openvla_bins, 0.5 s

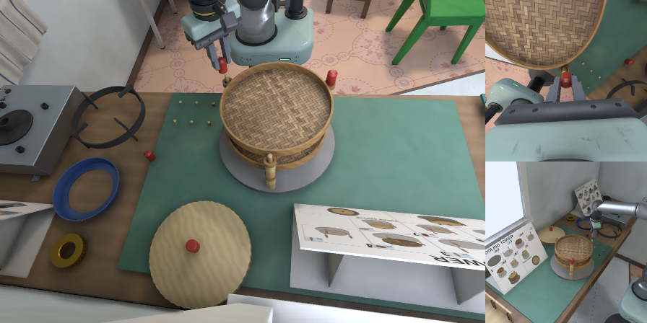R -50 -234 610, 11 45 88, -81 55 -18, 21. Camera 668, -11 -46 -88

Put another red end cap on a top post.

132 129 132 130 129 127 0
